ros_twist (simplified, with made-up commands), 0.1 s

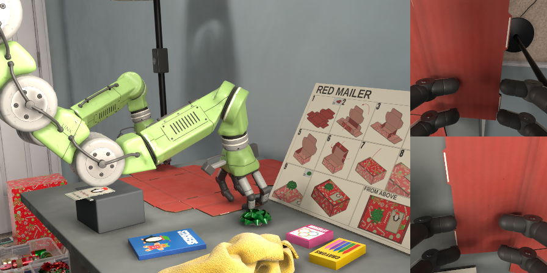R 598 -208 765, 21 13 -97, -2 99 13, 41, tips 18 -29 130, 18 28 130, -18 28 130, -18 -28 130. L 599 259 762, 21 -13 -97, 4 99 -13, 39, tips 18 28 130, 18 -27 130, -18 -28 130, -18 28 130. Base. Camera -95 -1250 1169, 49 85 -19, 86 -50 -5

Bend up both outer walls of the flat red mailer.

right_twist: {linear: {x: 0.003, y: 0.021, z: 0.003}, angular: {x: 0.00, y: 0.00, z: 0.00}}
right_gripper: {position: 0.040}
right_thumb: {thumb_x: 0.000, thumb_y: 0.001, thumb_z: 0.011}
right_index: {index_x: 0.000, index_y: 0.000, index_z: 0.000}
right_middle: {middle_x: 0.000, middle_y: 0.000, middle_z: 0.000}
right_ring: {ring_x: 0.000, ring_y: 0.000, ring_z: 0.000}
left_twist: {linear: {x: 0.000, y: 0.000, z: 0.000}, angular: {x: 0.00, y: 0.00, z: 0.00}}
left_gripper: {position: 0.040}
left_thumb: {thumb_x: 0.000, thumb_y: 0.000, thumb_z: 0.000}
left_index: {index_x: 0.000, index_y: 0.000, index_z: 0.000}
left_middle: {middle_x: 0.000, middle_y: 0.000, middle_z: 0.000}
left_ring: {ring_x: 0.000, ring_y: 0.000, ring_z: 0.000}
cmd_vel: {linear: {x: 0.000, y: 0.000}, angular: {z: 0.00}}
